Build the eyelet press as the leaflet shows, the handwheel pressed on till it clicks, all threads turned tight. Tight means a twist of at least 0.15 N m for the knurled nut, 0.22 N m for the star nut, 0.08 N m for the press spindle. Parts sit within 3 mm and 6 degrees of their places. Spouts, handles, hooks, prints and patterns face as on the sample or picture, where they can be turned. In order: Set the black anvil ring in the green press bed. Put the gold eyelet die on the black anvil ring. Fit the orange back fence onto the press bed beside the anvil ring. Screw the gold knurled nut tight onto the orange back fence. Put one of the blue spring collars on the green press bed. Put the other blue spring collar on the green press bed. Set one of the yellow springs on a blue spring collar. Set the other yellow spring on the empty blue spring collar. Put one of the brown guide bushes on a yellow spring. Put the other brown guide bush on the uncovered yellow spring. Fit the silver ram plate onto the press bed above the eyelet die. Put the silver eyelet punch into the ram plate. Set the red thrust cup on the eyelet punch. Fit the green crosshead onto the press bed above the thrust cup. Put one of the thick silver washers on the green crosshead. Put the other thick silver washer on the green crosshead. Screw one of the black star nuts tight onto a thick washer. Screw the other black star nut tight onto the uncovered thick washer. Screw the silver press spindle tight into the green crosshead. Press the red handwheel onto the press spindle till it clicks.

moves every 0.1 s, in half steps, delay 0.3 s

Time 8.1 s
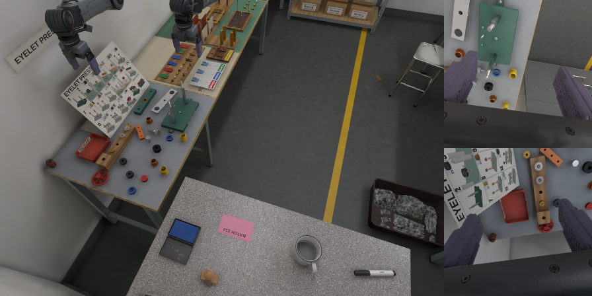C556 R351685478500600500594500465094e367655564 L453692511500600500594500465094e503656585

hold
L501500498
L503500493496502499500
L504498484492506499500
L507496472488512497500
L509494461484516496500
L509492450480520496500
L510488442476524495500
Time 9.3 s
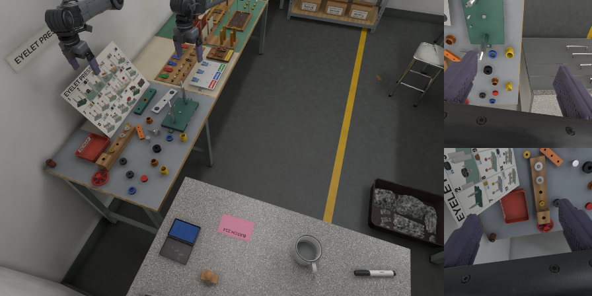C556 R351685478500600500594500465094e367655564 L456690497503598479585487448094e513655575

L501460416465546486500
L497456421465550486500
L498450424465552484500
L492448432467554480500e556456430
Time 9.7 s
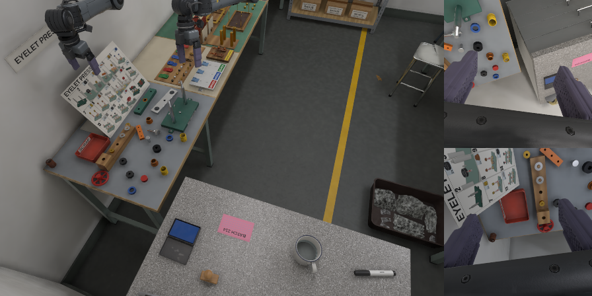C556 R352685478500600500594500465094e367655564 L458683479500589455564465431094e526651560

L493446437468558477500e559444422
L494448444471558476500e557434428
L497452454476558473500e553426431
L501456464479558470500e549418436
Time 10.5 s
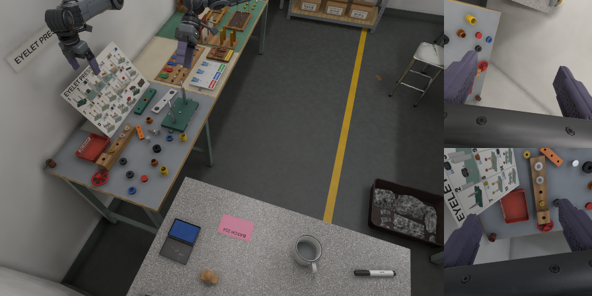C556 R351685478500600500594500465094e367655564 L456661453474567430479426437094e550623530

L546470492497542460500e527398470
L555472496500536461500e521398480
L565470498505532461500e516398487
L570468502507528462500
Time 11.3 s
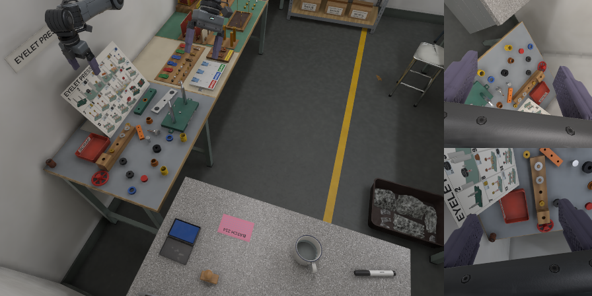C556 R352685478500600500594500465094e367655564 L478647450478581445413459474094e560578519

L564466512508506473500
L557466514509504478500
L549468513507502481500
L541472512507502483500
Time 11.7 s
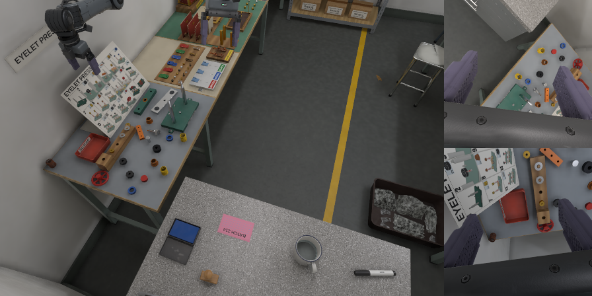C556 R352685478500600500594500465094e367655564 L493639452493587452404482481094e559562522

L532478511505502487500
L523484507504500491500
L513490505
L506496500
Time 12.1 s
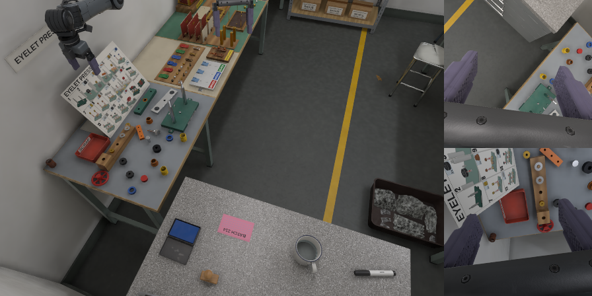C556 R351685478500600500594500465094e367655564 L503632455505590457402497482094e559553525

hold
hold
hold
B499501498
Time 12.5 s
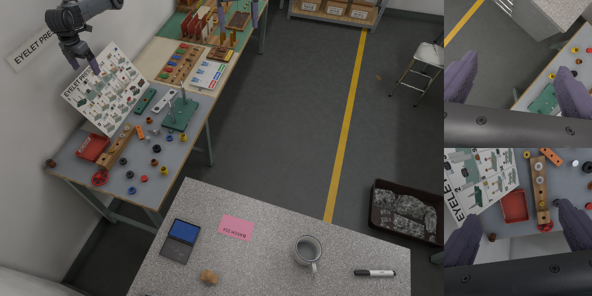C556 R352685478500600500594500465094e367655564 L506630455507590458402500482094e558552526

B498504492
B496507484
B493511476
B491514468
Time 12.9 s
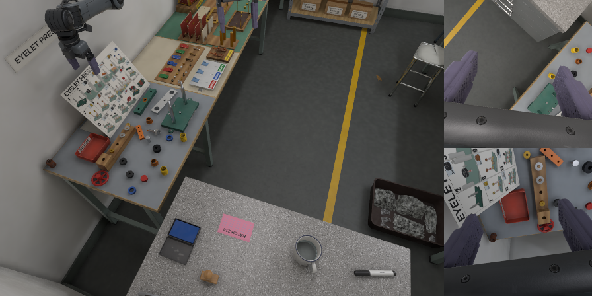C556 R351685479500600500593500464094e367655565 L505630455507590458401500483094e559552525

B489518461
B488521455
B486523449
B485526443
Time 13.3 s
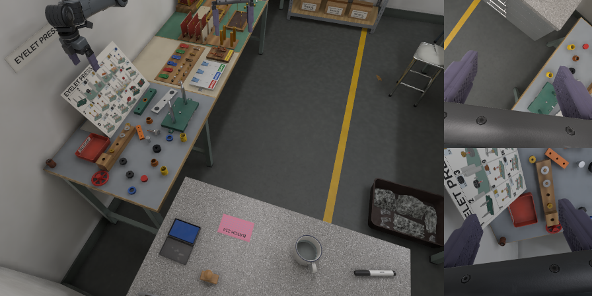C556 R348685488500600500589500455094e372655572 L499630449503590458400500492094e559552514

B483529437
B482531433
B482532429
B481534426
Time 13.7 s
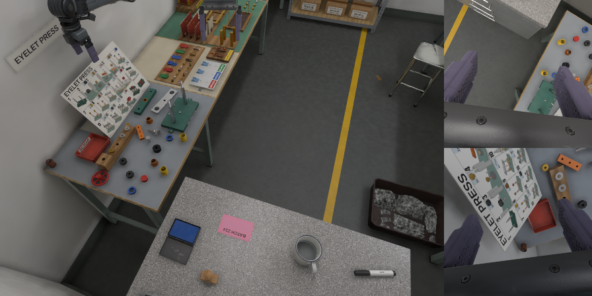C556 R346685506500600500580500440094e384655584 L488630441496591458400500510094e558552494

L500500500500500500500 B480536423
B479537420
B479537419
B479538419
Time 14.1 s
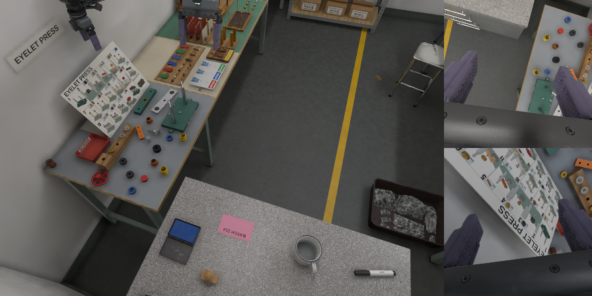C556 R347685529500600500565500424094e401655596 L470630434486591460405500532094e550552469

L500498500 B480538419
B480537419
B480536421
B480535424
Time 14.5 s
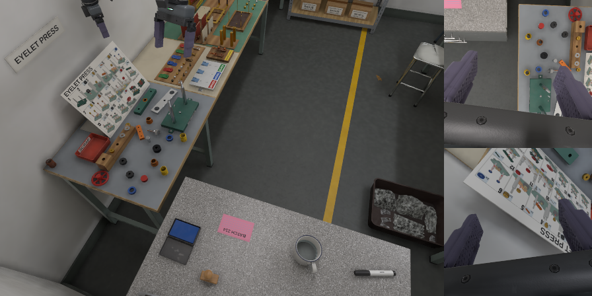C556 R354685553500600500544500410094e424655605 L450630430477591465416500555094e536552445

B481534427
B481533430
B482530434
B484528439
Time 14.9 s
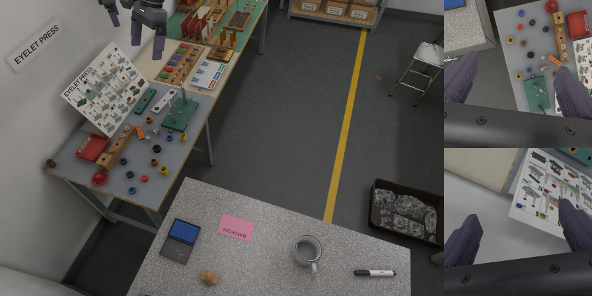C556 R366685574500600500521500402094e446655607 L430630432469591471432500573094e517552425

B486525444
B487523450
B488520457
B490516464
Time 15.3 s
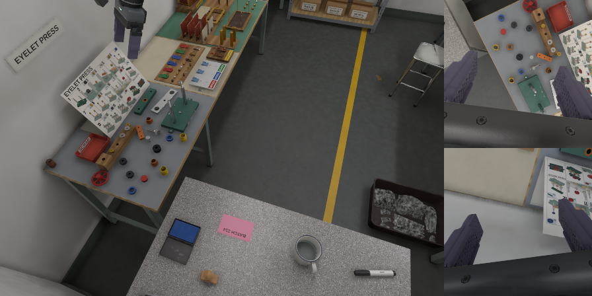C556 R379685588500600500502500400094e464655605 L414630436464591478447500585094e499552413

B492513471
B494510478
B496506485
B498503493
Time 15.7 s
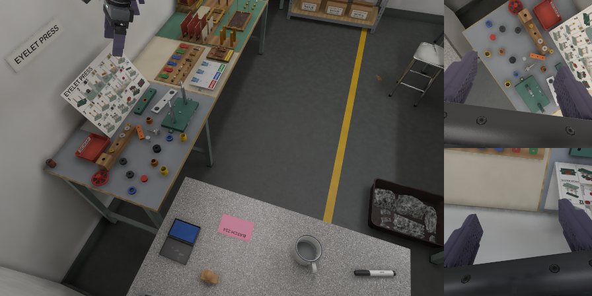C556 R388685595500600500490500400094e474655603 L405630440462591482457500590094e487552408

hold
hold
hold
hold
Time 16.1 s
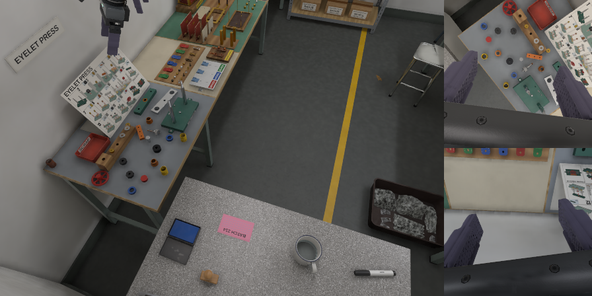C556 R390685597500600500487500401094e477655602 L403630441461591483460500592094e484552407

hold
R500502500 L500502500
R500510500e500510500 L500510500e500510500
R500520500e500522500 L500520500e500520500
R502528501e500530500 L500528500e500530500
R500534500e500536500 L500534500e500536500
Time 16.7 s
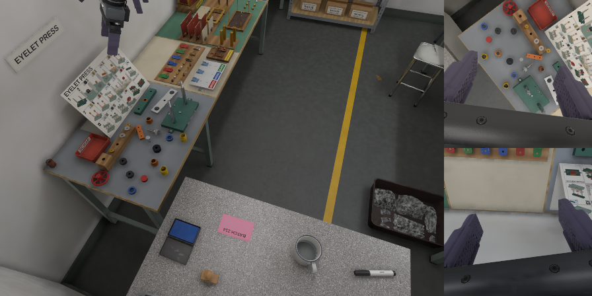C556 R390685597500600500488500401094e477655602 L403630441461591483460500592094e484553407

R500544500e500540500 L500542500e500542500
R500550500e502542501 L500550500e498544499
R500550500e502542501 L500552500e498546499
R500544500e502542501 L500544500e500542500
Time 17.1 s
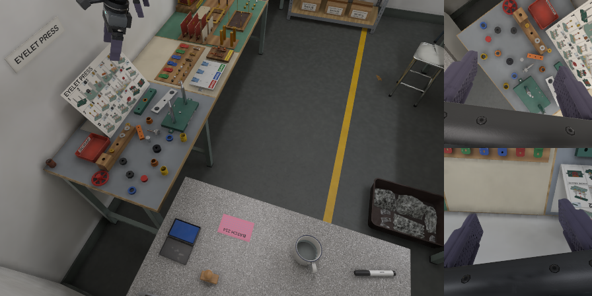C556 R390693597500600500488500401094e477663602 L403638441461591483460500592094e484561407

R500540500e500540500 L500538500e500540500
R500540500e500540500 L500538500e500540500
R500540500e500540500 L500542500e500540500
R500538500e500540500 L500540500e500538500
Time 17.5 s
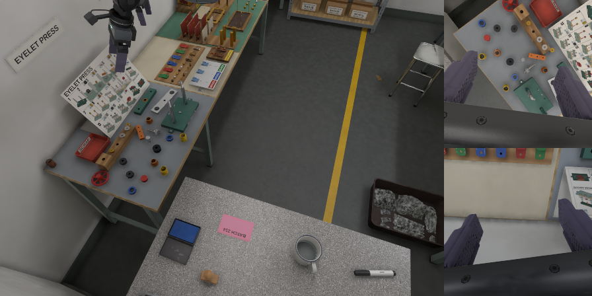C556 R390703597500600500488500401094e477673602 L403648441461591483460500592094e484570406

R500540500e500540500 L500540500e500540500
R500538500e500540500 L500538500e500540500
R500538500e500540500 L500536500e500538500
R498540499e500540500 L500540500e500540500
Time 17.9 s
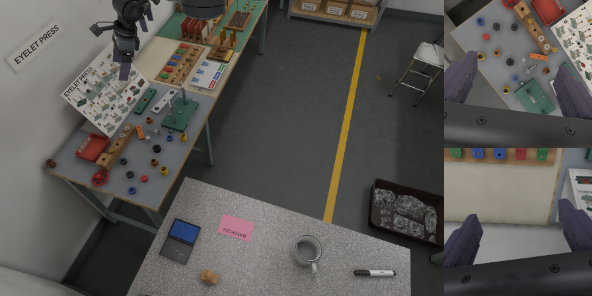C556 R390712597500600500488500401094e477681602 L403657441461591483460500592094e484579406

R500540500e500540500 L500540500e500540500
R500540500e500540500 L500540500e500540500
R500538500e500540500 L500538500e500538500
R500538500e500540500 L500540500e500540500
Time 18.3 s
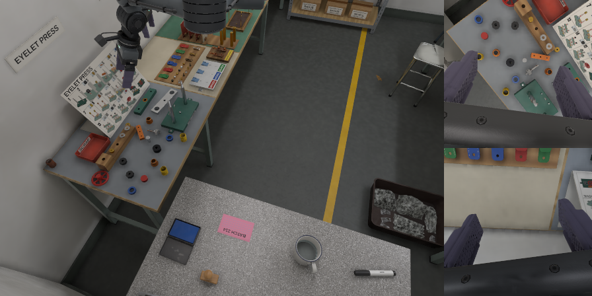C556 R390721597500600500488500401094e477690602 L403666441461591483460500591094e484588406

R500540500e500540500 L500540500e500540500
R500540500e500540500 L500540500e500540500
R500538500e500540500 L500538500e500540500
R500540500e500540500 L500538500e500540500
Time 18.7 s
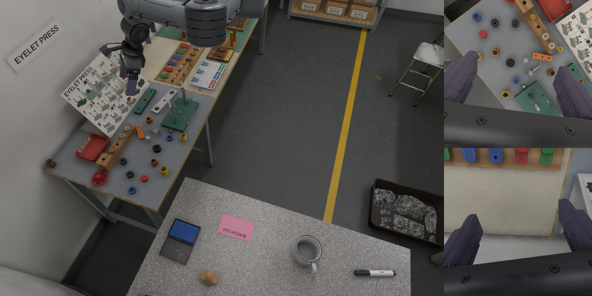C556 R390730597500600500488500401094e477699602 L403675441461591483460500592094e484597406

R500540500e500540500 L500538500e500540500
R500540500e500540500 L500540500e500540500
R500540500e500540500 L500540500e500540500
R500538500e500540500 L500538500e500538500
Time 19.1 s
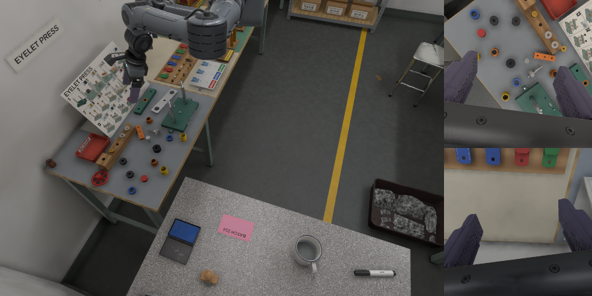C556 R390739597500600500488500401094e477708602 L403684441461591483460500592094e484606406

R500532500e498540499 L500534500e502536501
R500524500e497536497 L500526500e504530501
R500516500e499522497 L500514500e502520501
L500506500
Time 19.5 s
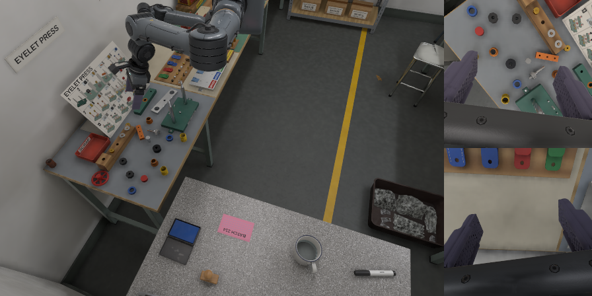C556 R390747597500600500488500401094e477717602 L403693441461591483460500592094e484615407

hold
hold
hold
hold
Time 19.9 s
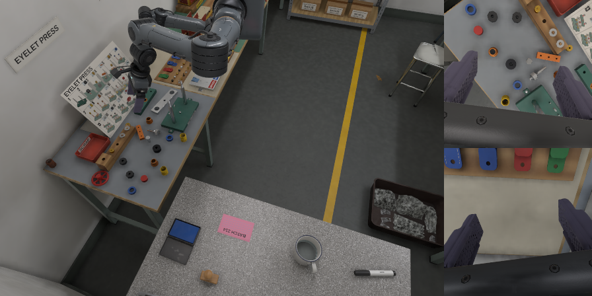C556 R390750597500600500488500401094e477720602 L403695441461590483460500592094e484617407

L500484500e505472509
L500466500e510448519
L501458498e515454517
L503462499e513476510
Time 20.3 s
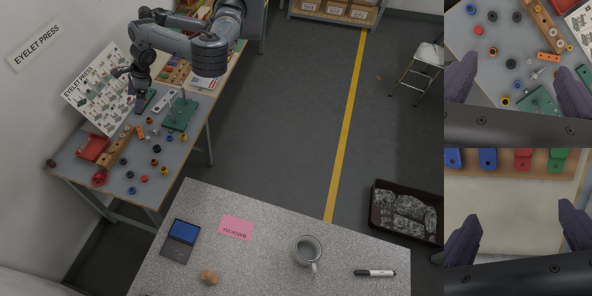C556 R390750597500600500488500401094e477720602 L403694441461591483460500592094e485615407

L502494501
L502534501500502500464
L502566501499510504500
L500586500497518507500
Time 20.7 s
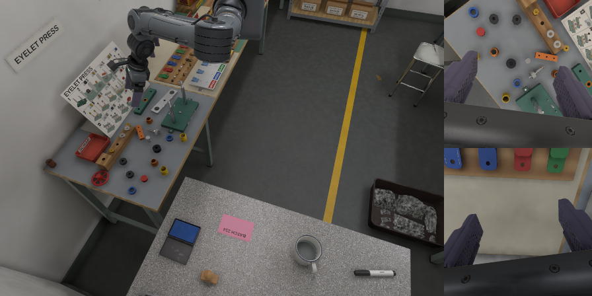C556 R390750597500600500488500401094e477720602 L404688441461591483460500591094e487609409

L499596502496524511500
L500598504497528514500
L500598504499530514500
L499596502499530514500
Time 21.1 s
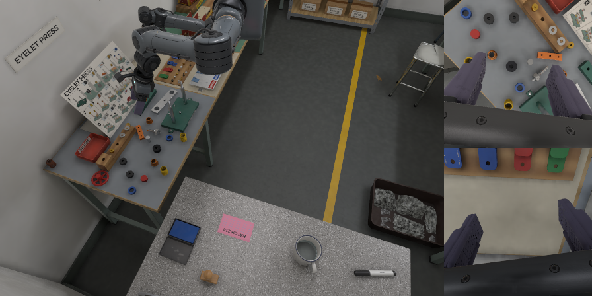C556 R390750597500600500488500401094e477720602 L404705441455588486471500596061e487617406

L499596502499530514500
L499596502499530514500
L501596503499530514500
L501596503500530515500
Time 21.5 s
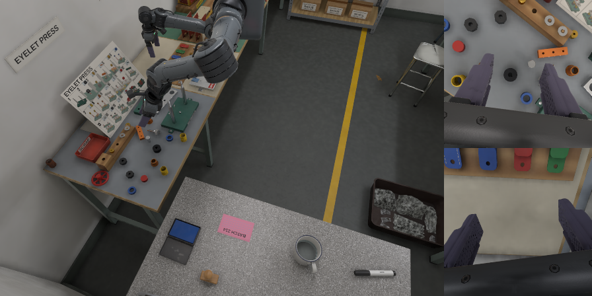C556 R390750597500600500488500401094e477720602 L404727442444583497494500600058e488622405

L501596503503530514500
L503594503503530514500
L502582505501526513500
L500568504503522510500
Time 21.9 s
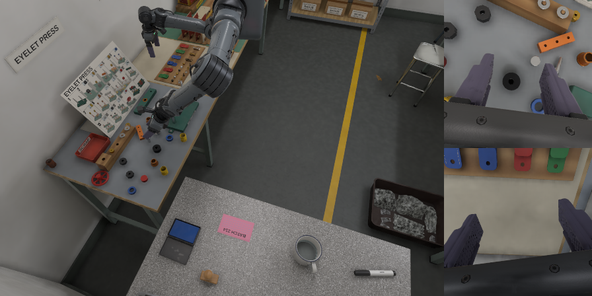C556 R390750597500600500488500401094e477720602 L404748443437577511516500599058e484636403

L501548503502516507500
L502530501500510504500
L502516501501504503500
hold
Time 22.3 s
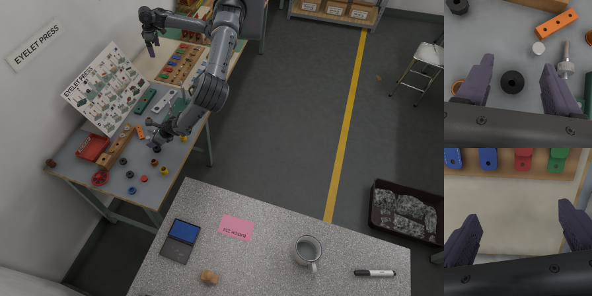C556 R390750597500600500488500401094e477720602 L404763444434572523533500595058e482650403

hold
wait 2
L498514499
L498528499
L499540502
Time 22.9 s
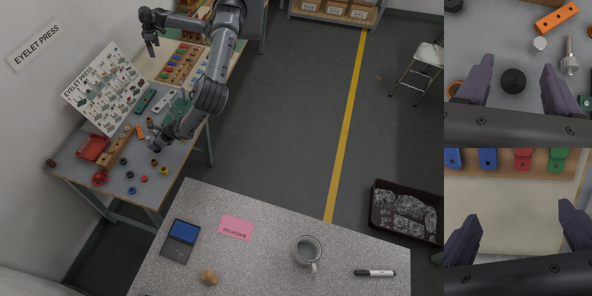C556 R390750597500600500488500401094e477720602 L404765444433571524534500594058e482652403

L500546500
L500540500
L500526500
L500512500
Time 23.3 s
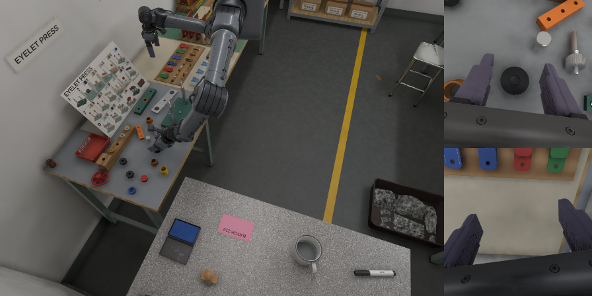C556 R390750597500600500488500401094e477720602 L404772444434571524534500594058e482659405

hold
hold
hold
L500502500
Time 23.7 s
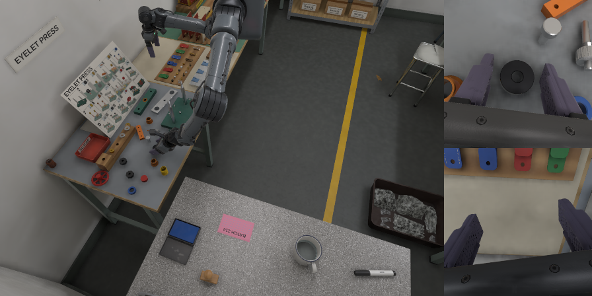C556 R390750597500600500488500401094e477720602 L404777444433571524534500594058e481662405

L500506500
L500508500
L500508500
L500506500
L500508500
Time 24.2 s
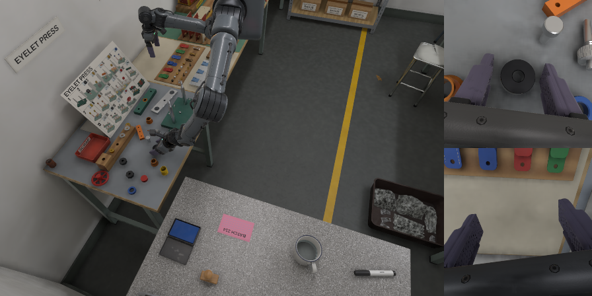C556 R390750597500600500488500401094e477720602 L404778444433571524534500594058e481663406

L500510500
L500500500
hold
hold
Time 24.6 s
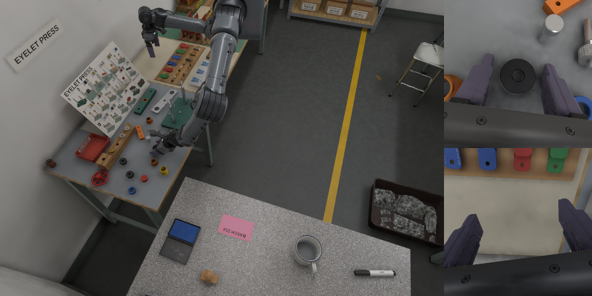C556 R390750597500600500488500401094e477720602 L404778444433570524534500594058e481664406

hold
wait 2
L500498500500500500473
hold
L500498500
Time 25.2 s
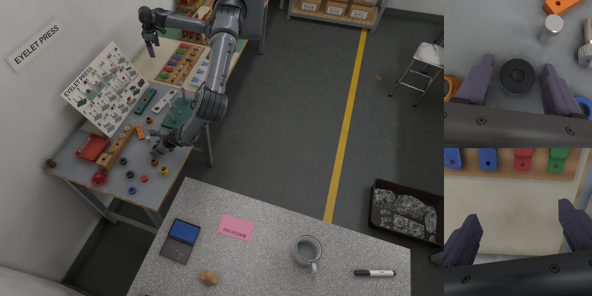C556 R390750597500600500488500401094e477720602 L404778444434571524534500594058e481664406

L500498500
hold
hold
hold
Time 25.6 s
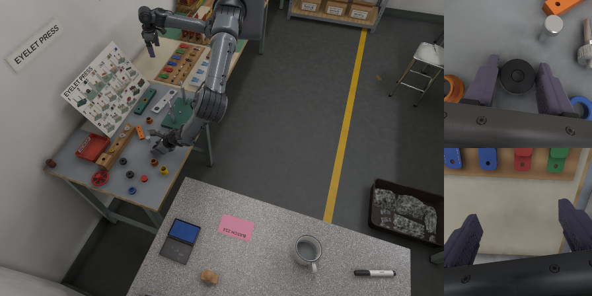C556 R390750597500600500488500401094e477720602 L404778444434571524534500594039e481663406

hold
L500482500500502500490
L501464503
L507454514500500500500
L521452530
L542464547
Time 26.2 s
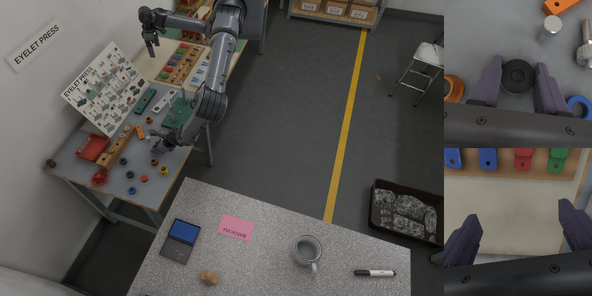C556 R390750597500600500488500401094e477720602 L404776444434571525535500594039e482660405

L561478558
L572484563
L577486561
L580488560
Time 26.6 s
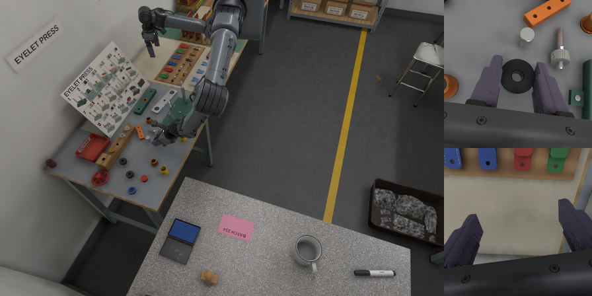C556 R390750597500600500488500401094e477720602 L411767452434571524535500594038e483653404

L580490560
L578492563
L572492567
L560492571
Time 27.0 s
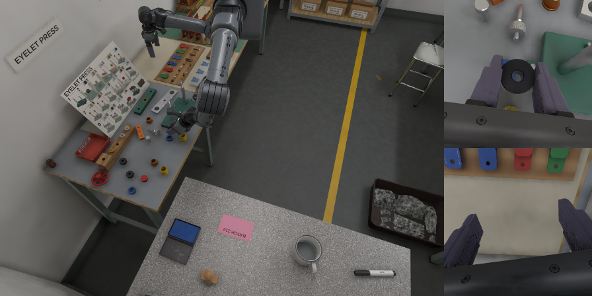C556 R390750597500600500488500401094e477720602 L428764466434571524535500594038e485655403

L542492573
L512492573
L481494570
L450494560
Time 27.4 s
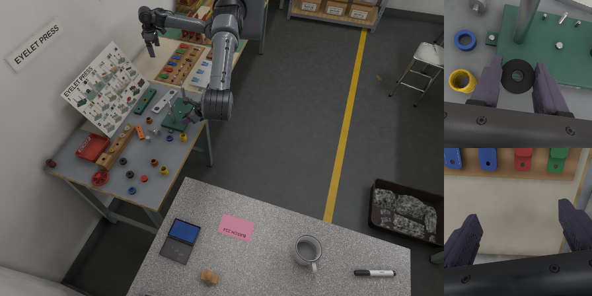C556 R390750597500600500488500401094e477720602 L443762481434571524535500594038e489667406

L436498548
L442516533
L458532520
L477534510
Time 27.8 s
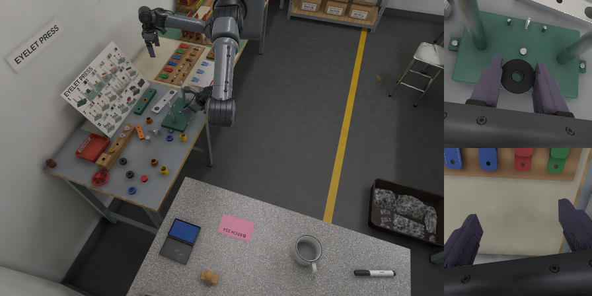C556 R390750597500600500488500401094e477720602 L437761495434571524535500594038e488679410

L492528503
L500516500
hold
hold
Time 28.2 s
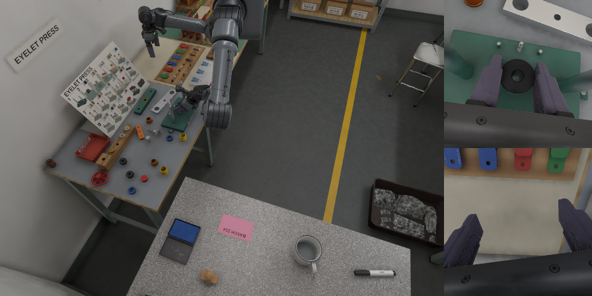C556 R390750597500600500488500401094e477720602 L429767499434571525535500594038e486685414

hold
L500502500
L500506500
L500508500
L500510500
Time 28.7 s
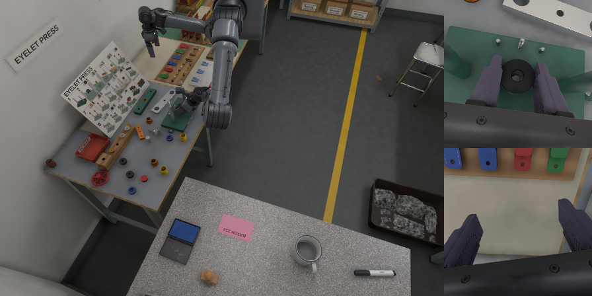C556 R390750597500600500488500401094e477720602 L429769499434571525535500594038e486685414

L500510500
L500510500
L500510500
L501506498e492502503
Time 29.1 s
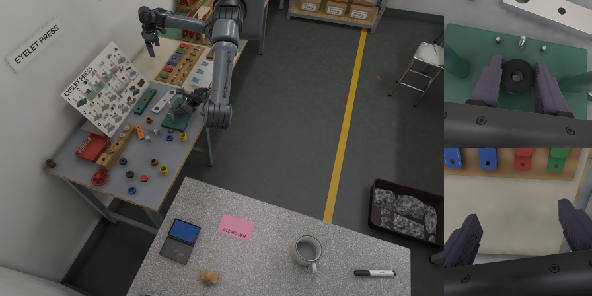C556 R390750597500600500488500401094e477720602 L429771499434571525535500594038e486687415

hold
hold
hold
L500502500500500500511
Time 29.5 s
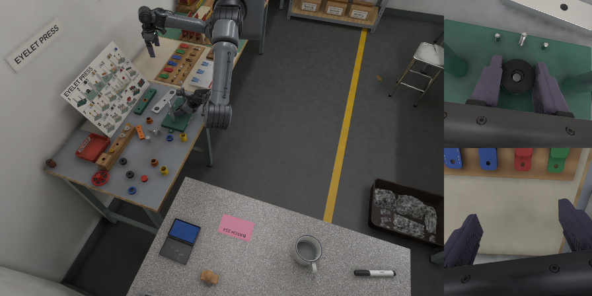C556 R390750597500600500488500401094e477720602 L429773499434571525535500594038e485687415

hold
hold
hold
L500500500
hold
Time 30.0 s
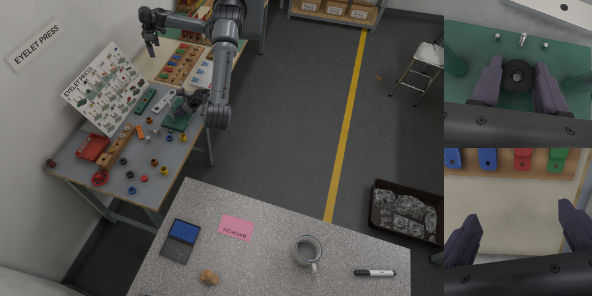C556 R390750597500600500488500401094e477720602 L429773499434571525535500594047e485687415

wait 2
L500482500
L505462498498502499500
L523448490498508495500
L542438482497516492500
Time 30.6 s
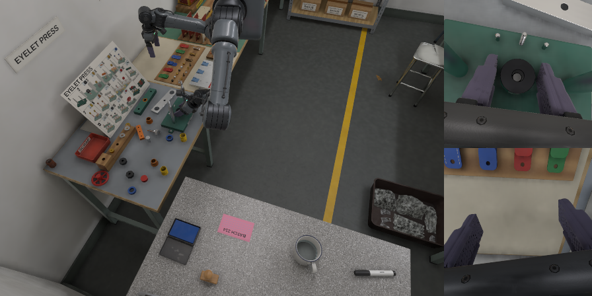C556 R390750597500600500488500401094e477720602 L429772499434571525535500594049e485686415

L551434469496522490500
L549434459496526490490
L525434452496526490500
L497436447496526490500
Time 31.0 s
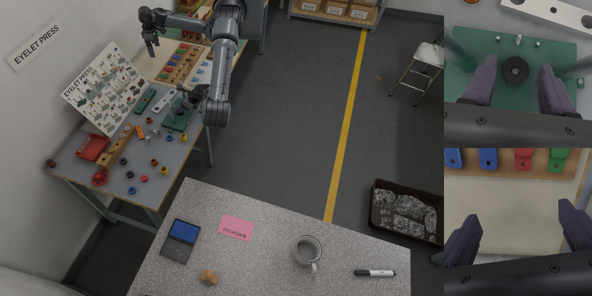C556 R390750597500600500488500401094e477720602 L435760496439574528543500590049e485669407

L471438448494526489500
L453438449492528488500
L443440454489530489500
L440446457489530489500
